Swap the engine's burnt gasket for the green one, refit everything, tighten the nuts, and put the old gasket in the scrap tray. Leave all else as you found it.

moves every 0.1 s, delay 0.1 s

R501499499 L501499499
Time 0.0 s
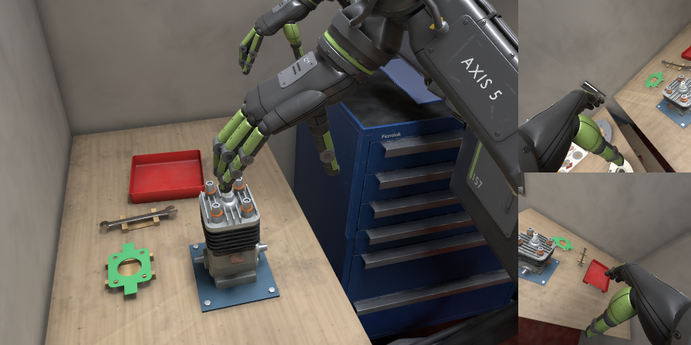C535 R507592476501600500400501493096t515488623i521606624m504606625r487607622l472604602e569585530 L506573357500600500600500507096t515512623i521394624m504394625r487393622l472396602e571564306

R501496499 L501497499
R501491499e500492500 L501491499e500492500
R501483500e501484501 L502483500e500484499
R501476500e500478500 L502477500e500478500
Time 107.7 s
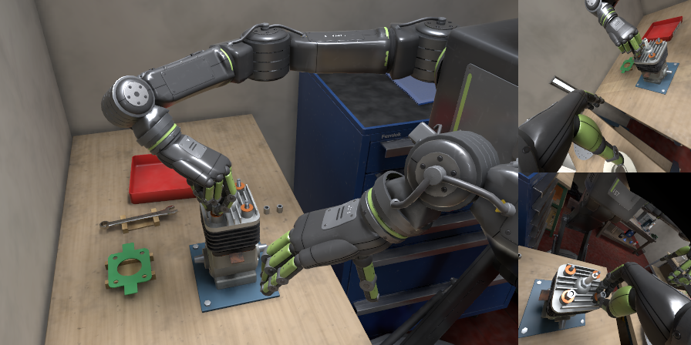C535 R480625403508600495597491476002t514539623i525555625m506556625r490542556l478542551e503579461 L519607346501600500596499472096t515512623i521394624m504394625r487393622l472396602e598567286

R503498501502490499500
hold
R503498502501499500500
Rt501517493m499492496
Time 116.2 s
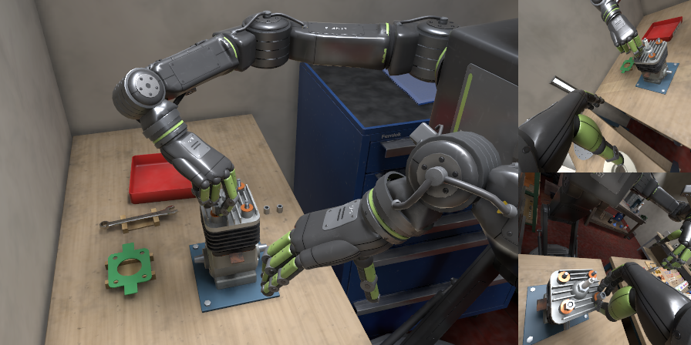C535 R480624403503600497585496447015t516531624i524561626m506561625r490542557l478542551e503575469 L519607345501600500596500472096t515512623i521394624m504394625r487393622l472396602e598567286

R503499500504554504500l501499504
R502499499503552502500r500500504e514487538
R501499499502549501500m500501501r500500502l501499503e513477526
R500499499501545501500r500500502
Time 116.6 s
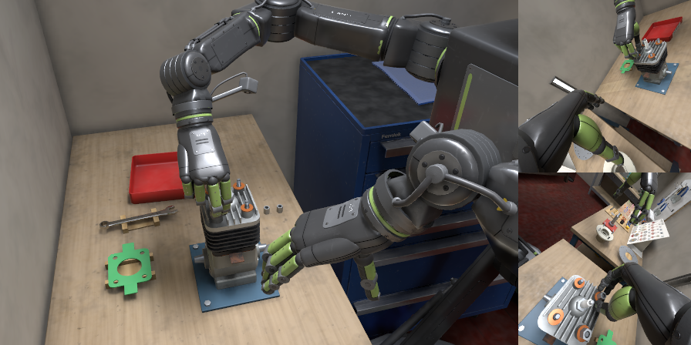C535 R481624404499600503521503402016t516531624i524562626m507562625r490540564l478540556e509570489 L519607346500600500596500472096t515512623i521394624m504394625r487393622l472396602e598568286

R501498500500540500500
R501498500499537500500l500500502e508477505
R501499500499536500500r500500501
R502499500499535501500e503486497
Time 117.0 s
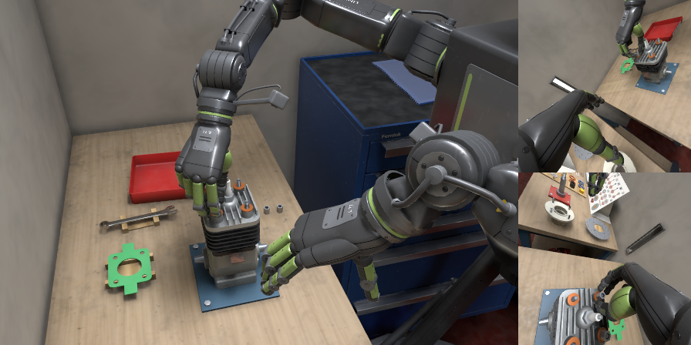C535 R480624404501600503462503407016t516531624i524562626m506563626r490540565l479539559e513560495 L519607346501600500596500472096t515512623i521394624m504394625r487393622l472396602e598568286

R501499501499535501500e498502497
R501499501499537501500e494512496
R500499501498542503500e491511488
R500499500497546505500
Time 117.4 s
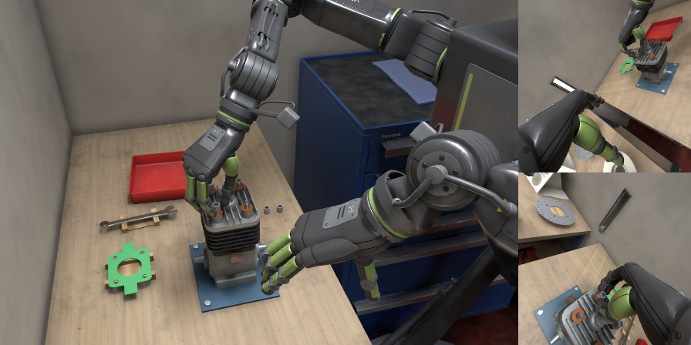C535 R481624404502600500420502441016t516531624i524562626m506563626r490540566l479539560e513558494 L519607346500600500596500472096t515512623i521394624m504394625r487393622l472396602e598567286

R501498499498550506500
R502498499499554507500e486492446
R502499498501555507500
R502499498503555507500e491499435
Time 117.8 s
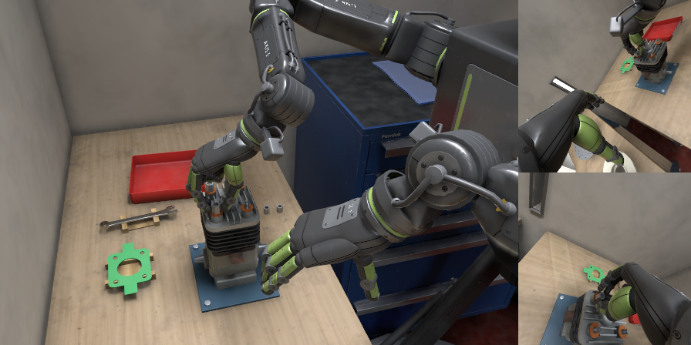C535 R481624404493600499401493514016t516531624i524562626m506563626r490540566l479539560e508558479 L519607346501600500596500472096t515512623i521394624m504394625r487393622l472396602e598568286

R503500499505555506500e500489430
R502500499505555505500e509483429
R500498499505555504500e512492436
R500498499504553502500
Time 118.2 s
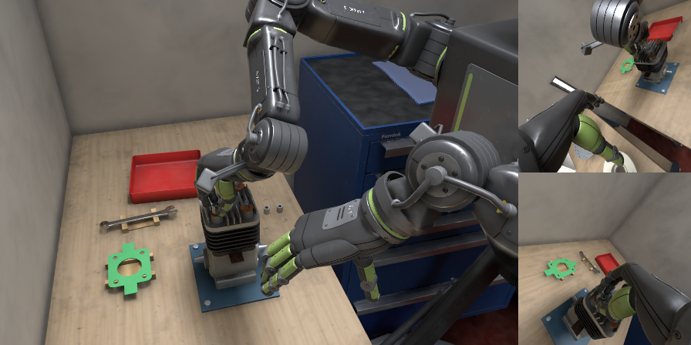C535 R481625403490599513444483581016t516531624i524562626m506563626r490540566l479539560e508554450 L519607345501600500596500472096t515512623i521394624m504394625r487393622l472396602e598567286

R500499500503542500500e504518467
R500500501502529500500
R500499501501515500500
hold
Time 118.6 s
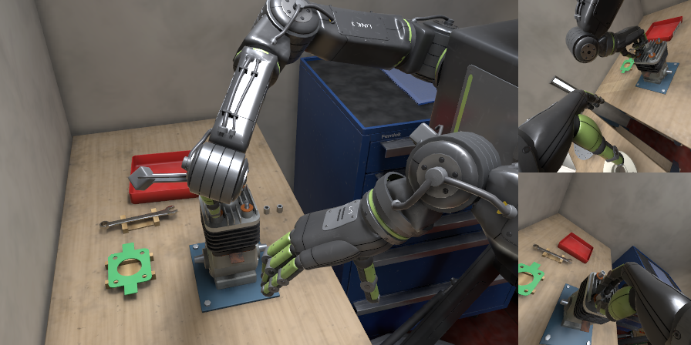C535 R481625403498598520494480598016t516531624i524562626m506563626r490540566l479539560e510559435 L519607345501600500596500472096t515512623i521394624m504394625r487393622l472396602e598568286

hold
R501499502
Rt499504500i500494500m500494500
R500499502499499500500
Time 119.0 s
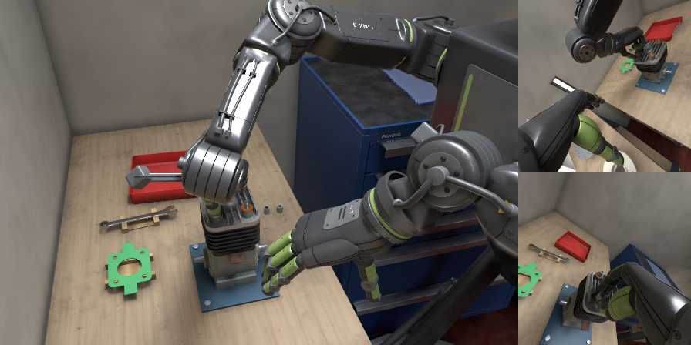C535 R481625403499598521498479598016t516531624i524562626m506563626r490540566l479539560e511559433 L520607345500600500596500472096t515512623i521394624m504394625r487393622l472396602e598568286

R500499502499498501500t500504500i500494499m500494499
Rt500499500i500493499m500494499
R501499501500496500500i500498500m500494500
R501499501499486500500t501505498i499498499m500498499r500500499l500500499
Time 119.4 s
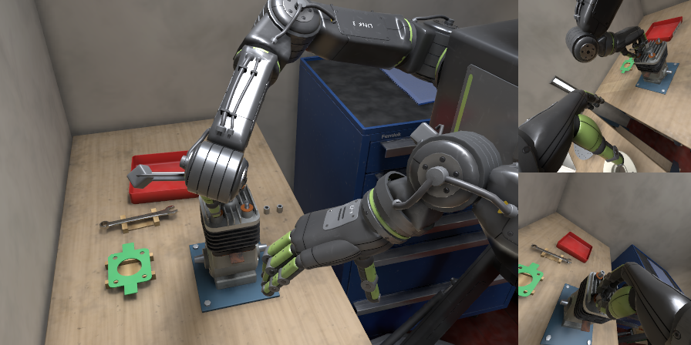C535 R481625403498598520496480598008t515532625i524556626m506556626r490540566l479539560e511558434 L520607345500600500596500472096t515512623i521394624m504394625r487393622l472396602e598568286

R502499501498474500500t501512497i498497498m500497498r500500497l500500498e501483512
R502499502497460499500t502517495i498494497m499496496l501500497
R501498503496450498500t501514496i498493497m499495497r500500497
R501498504496447496500i499493498r500500497l501501497e500478546
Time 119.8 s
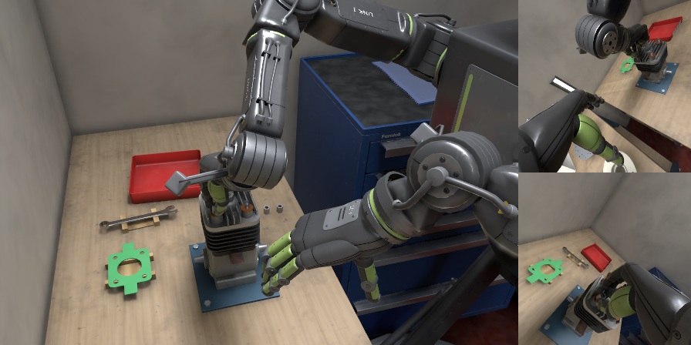C535 R481625403491599514450483585005t516536624i523556625m506555625r490540564l479539557e511551441 L520607345500600500596500472096t515512623i521394624m504394625r487393622l472396602e598568286

R500498504496446495500e501482553
R500499504496445494500r500500497l500500498e501493562
R499499503497445493500t500513496r500501497l500500498e500510570
R499499502499446493500
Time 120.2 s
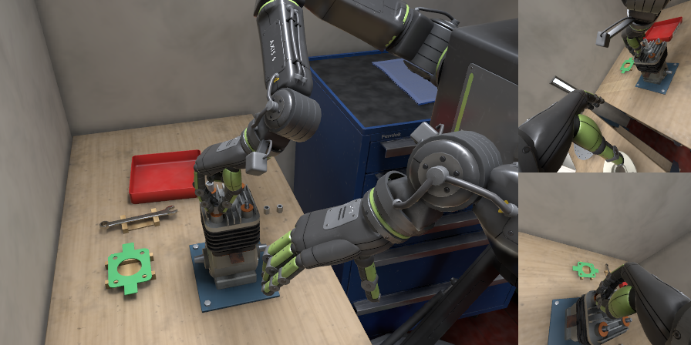C535 R481624403492600501402492520004t516536624i524555625m505554624r490540560l479540555e511544464 L520607345500600500596500472096t515512623i521394624m504394625r487393622l472396602e598567286

R499499502500449493500r500501497l500501498
R499499501501454495500
R499499501502459497500e508507526
R500499501502463497500r500501498l500501498
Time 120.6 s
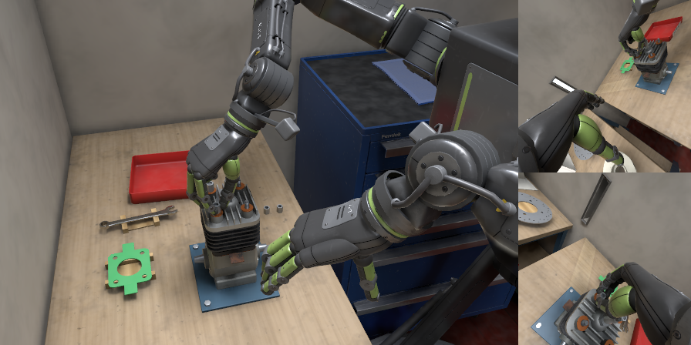C535 R481624404500600499414500448003t517536624i524555625m505554624r490541557l478541552e513551488 L519607346501600500596500472096t515512623i521394624m504394625r487393622l472396602e598567286

R500499501502465497500
R500499500501466498500
R500499500501467499500t499513496i498492497m500494498r500501499e494527507
R500499500500466500500
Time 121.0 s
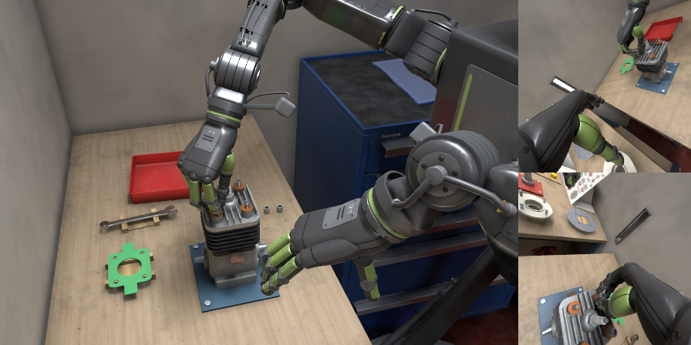C535 R481624404502600503452503412004t517536624i524555625m505555624r490542556l478542551e514554494 L519607346500600500596500472096t515512623i521394624m504394625r487393622l472396602e598568286

R501499501500464500500
R501499501500463500500
R501499501499459500500
R501499501498454500500
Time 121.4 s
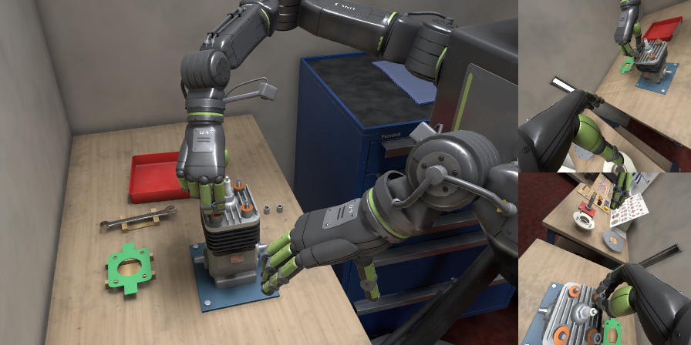C535 R480624404500600503505503400003t517536624i524555625m505554625r490543555l478542551e511565494 L519607346500600500596500472096t515512623i521394624m504394625r487393622l472396602e598567286

R501499501497451499500e486514467
R500499502496447498500
R500499501496445497500
R500499501497445495500e489509436
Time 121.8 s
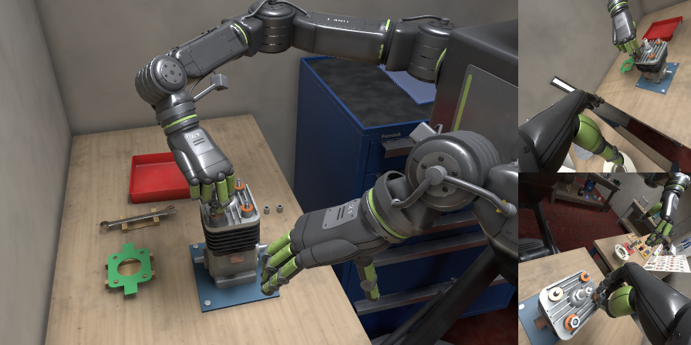C535 R480624404500600498565498424003t517537624i524555625m505554625r490543555l478542551e506573481 L519607346501600500596500472096t515512623i521394624m504394625r487393622l472396602e598568286

R500499501498451494500
R500499501499462495500
R501499501500476498500
R502499501501489500500
